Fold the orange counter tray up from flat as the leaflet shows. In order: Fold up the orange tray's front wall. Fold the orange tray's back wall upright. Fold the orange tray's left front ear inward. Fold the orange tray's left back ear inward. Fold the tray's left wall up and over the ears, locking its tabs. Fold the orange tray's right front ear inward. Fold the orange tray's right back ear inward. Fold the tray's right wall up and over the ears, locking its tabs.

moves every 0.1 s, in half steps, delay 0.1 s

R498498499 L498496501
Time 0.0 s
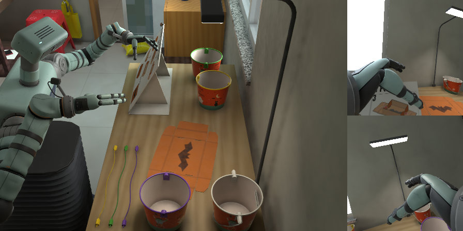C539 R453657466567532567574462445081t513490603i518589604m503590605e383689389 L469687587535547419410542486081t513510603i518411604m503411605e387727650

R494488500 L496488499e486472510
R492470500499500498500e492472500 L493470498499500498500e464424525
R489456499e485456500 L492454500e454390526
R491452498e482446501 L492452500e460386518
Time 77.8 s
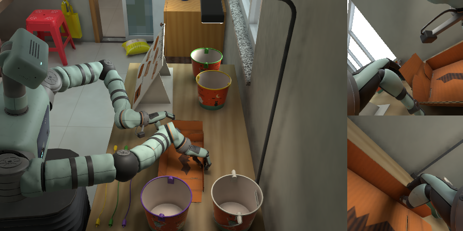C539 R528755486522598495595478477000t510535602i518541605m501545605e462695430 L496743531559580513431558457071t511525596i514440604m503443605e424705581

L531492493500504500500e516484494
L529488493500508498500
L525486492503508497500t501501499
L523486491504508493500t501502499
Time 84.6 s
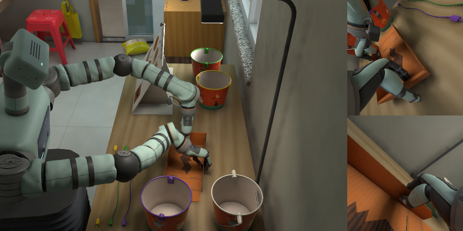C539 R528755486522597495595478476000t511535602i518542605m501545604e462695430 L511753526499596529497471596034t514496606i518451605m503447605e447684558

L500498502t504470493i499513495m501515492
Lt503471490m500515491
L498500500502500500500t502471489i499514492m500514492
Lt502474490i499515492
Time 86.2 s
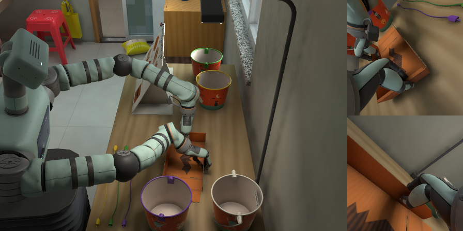C539 R528755486522597495595478476000t511535602i518542605m501545604e462695430 L510753527499596529498471596002t516473605i515459603m504456600e447685558

Lt501484495i500505497m500506497
L503500497t500496499i499501500m501501499
L503498497t501500500i499498501m502499500
L501498496t500501500i499498500m501498500
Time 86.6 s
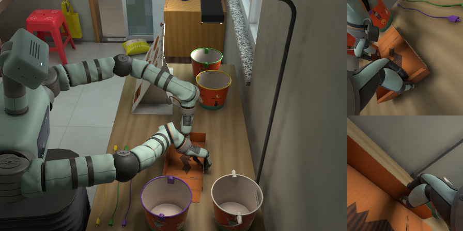C539 R528755486522597495595478476000t511535602i518542605m501545604e462695430 L511753527499596529498471596004t516474605i516459602m502456600e447685558

L501490496t500501500i500498500m500497501
L500470498t500501500i500497500m500497501
L500454500t499505499i500490501m500491502
L498450510498496500500t497511498i500483502m500484503
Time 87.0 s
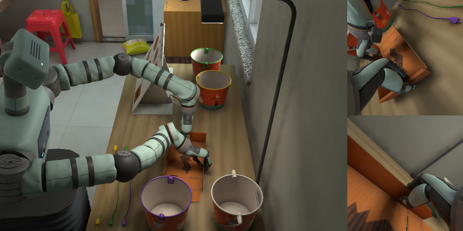C539 R528755486522597495595478476000t510535602i518542605m501545604e462695430 L511750527499596529497471596009t517477606i515456603m503453601e447683558

L499454520496492499500t497509499i501484502m500486503
L499472527494490500500t497505499i502489501m500492502
L499492529494490500500t498500500m500497501e489512518
L499504520496492499500
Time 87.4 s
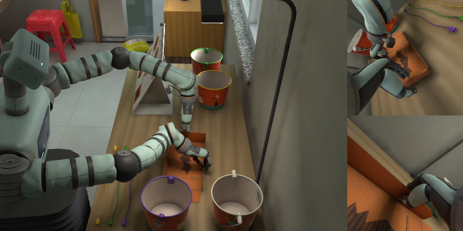C539 R528755486522597495595478476000t511535602i518542605m501545604e462695430 L511742531498596527492473596034t514486604i516439605m503438604e445679562

L500510508498496500500m500499501
L501512502
L500510498
L500508498
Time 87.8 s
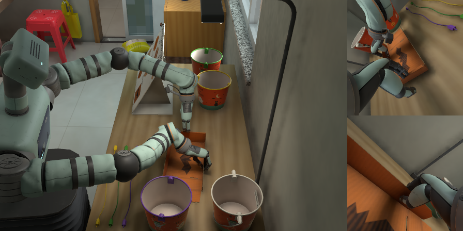C539 R528755486522597495595478476000t511535602i518542605m501545604e462695430 L511743534498597524489476596035t513485604i517438605m503437605e443681565

L500506500i501498501
Lm500499500
Li501497501m500498500
R496512499 L500498500m500499500
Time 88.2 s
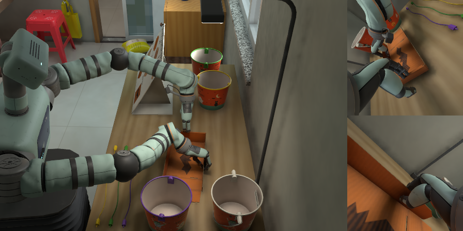C539 R528755486522597495595478476000t511535602i518542605m501545604e462695430 L511743534498597524488476596034t513485604i518439605m503437605e443681565

R496500507 L500472502502498500500i500496501
R495490519500496500500 L501452502500492500500
R495490538500492500500 L506456508500480500500i499500500
R494492550500492500500 L507472512499470498500i500501500
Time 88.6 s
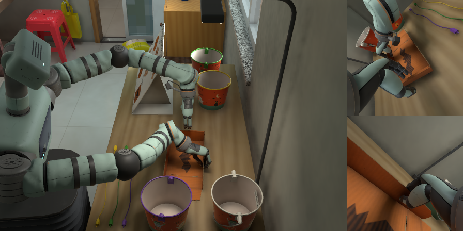C539 R528754489521598496595478478000t511535602i518542605m501545605e461695432 L512738534496597524484476596036t513485604i518435606m503437605e443679566

R494492550500492498500 L508480516499464498500i500502500
R496494542500492498500 L510484517498464500500
R497502528 L511486515499464498500
R496504516500496500500 L513486514499462498500
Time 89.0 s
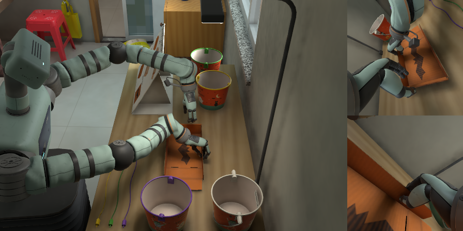C539 R528753500521598497596478484000t511535602i518542605m501545605e456696443 L514734538491597521459478588035t513485604i518437606m503437605e441675568

R497502505 L513484514499464498500e498486500
R496498499 L511484515499464498500e498484500
L511484515499464498500
L511486515499464498500
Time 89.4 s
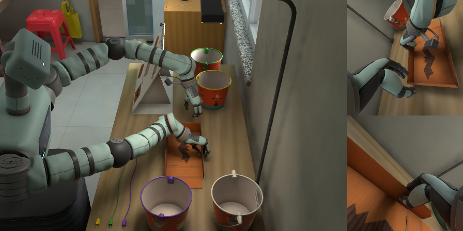C539 R528754502521598497597478485000t511535602i518542605m501545605e454697447 L517731542487598516435479573035t513485604i518437606m503437605e439672569

L511486515499464498500
L511486515499464498500
L509486515499468498500
L507486512498472500500
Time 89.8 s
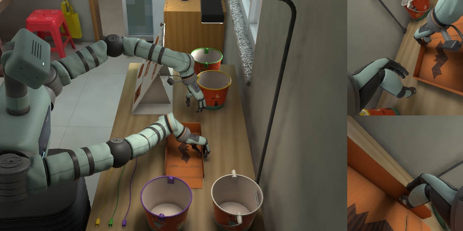C539 R528754502522598497596478485000t511535602i518542605m501544605e453697447 L520728546485598511417481553035t513485604i518437606m503437605e438669570

L506488508498478500500
L503492505500484498500
L500494502500492498500
hold
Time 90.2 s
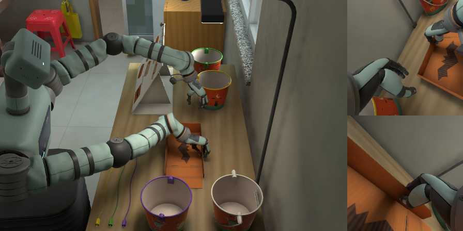C539 R528754502522598497596478485000t511535602i518542605m501545605e453697447 L522727548484598507410483540035t513485604i518437606m503437605e437667570

L499498498500500500500
hold
hold
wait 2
R495498495 L495496497
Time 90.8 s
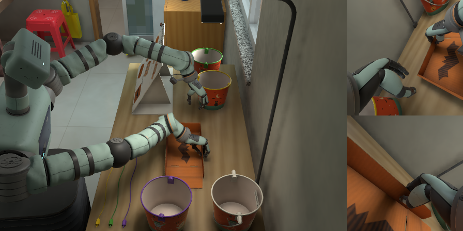C539 R528754502522598497596478485000t511535602i518542605m501544605e453697447 L522727548484599507410483539035t513485604i518437606m503437605e437667570

R493498494 L493496496
hold
hold
hold
Rt503514494i498489495m502494497 L500500494500494498500
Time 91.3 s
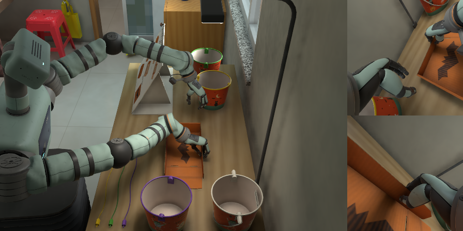C539 R527754502522598497596478485000t511535602i518542605m501545605e454697446 L521727548484599507410483540035t513485604i518437606m503437605e437667571

Rt499500500i500499500m500499500 L503504488500490494500
Rt500499500i501501500m500501500 L504506484499488489500e503496497
R497494495t501499500i502501500m499502500 L504506483497484489500e503492495
R497472495t501498500i501502500m500502500 L507508481497482489500
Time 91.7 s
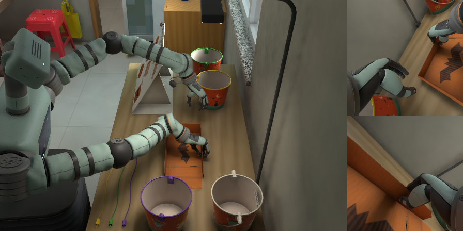C539 R527754502522598497596478485000t510533603i517543606m501545605e454697446 L522728546488599506407487534035t513485604i518437606m503437605e437666571

R493446494t501498500i501502500m500503500e517466484 L507510479497480487500
R480434489500498498500t501490501i501514500m500509500 L508510477498480485500
R466432481501494496500t502485501i500518500m500513500 L506510477498480485500
R442448469500490492500t502481501i500519499m501516500 L504510474496482484500
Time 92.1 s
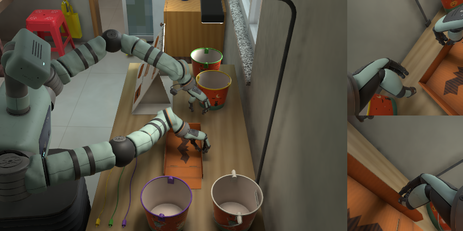C539 R526745501522597497596477486007t511529603i518547606m501550605e458690441 L525731542497600502402497520035t513485604i518437606m503437605e437663569

R420470457499486489500t501480501i500518500m501518500e529464417 L503512472496484483500
R413480453499484489500t501480501i500517500m502518500e521468423 L501514469499486481500
R413482453500486492500t500483501i500517500m502519500e515476434 L498514467499488479500
R422486458500486492500t500484499i499514500m502518500e509482447 L498512467499490479500
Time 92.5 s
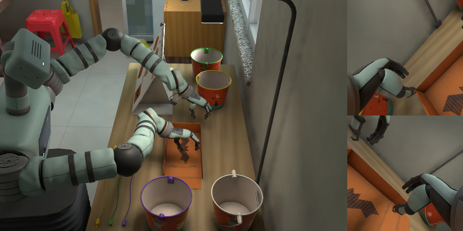C539 R511737493531595500595469496052t512506605i518571606m502571605e465682423 L527734536510600500401510507035t513485604i518437606m503437605e438660566

R433486465498488493500t500489498i499510499m501513500 L499512471499490479500
R445488472497492495500i500507498 L500520475500492484500
R458490479499494496500i500504499 L499528481499494487500
R474494487499496498500 L499530489498496491500
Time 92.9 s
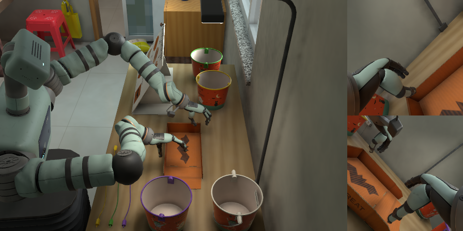C539 R496735486536593502593464504081t512491604i517587605m503589606e466678413 L527738530524597501403524500035t513485604i518437606m503437605e440666567

L498530493
R498498500500500500500 L499530498
L498528500e511522490
L498526500e509518490
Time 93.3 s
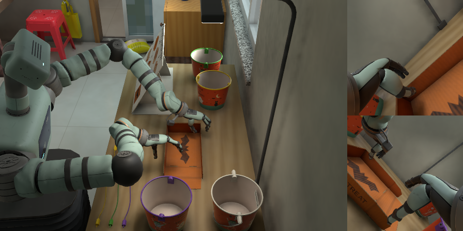C539 R494734484537593502592462506081t512489603i518589604m503589605e466677412 L527746528527596501404527498035t513485604i518437606m503437605e441673567

R497496497 L499522498
L497512497
hold
hold
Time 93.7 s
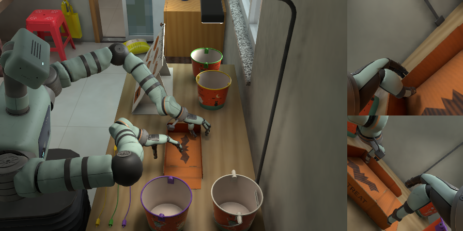C539 R493734484537593502593463506081t512489603i518589604m503589605e466677412 L527751528527596501404527498035t513485604i518437606m503437605e442676566

hold
hold
R500496500 L498496500
R500496502 L500496500
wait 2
